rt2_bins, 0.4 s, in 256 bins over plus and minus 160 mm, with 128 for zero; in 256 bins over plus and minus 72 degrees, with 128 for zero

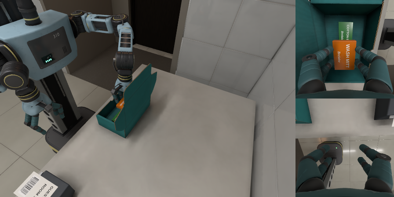R 361 -270 142, 11 1 -99, 0 -100 -1, 69, tips 18 -43 131, 19 42 131, -19 42 131, -19 -42 131. L 529 -1 99, 0 -10 -100, -100 0 0, 48, tips 19 31 130, 19 -33 131, -19 -33 131, -19 31 131. Base. Camera 864 -431 684, -31 62 -72, 88 48 4

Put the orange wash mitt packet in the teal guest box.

0 128 128 128 128 128 128 97 128 128 128 128 128 128 128 128 128 128 128 128 128 128 107 128 128 128 176 128 140 131 128 109 134 128 109 134 128 146 134 128 128 128
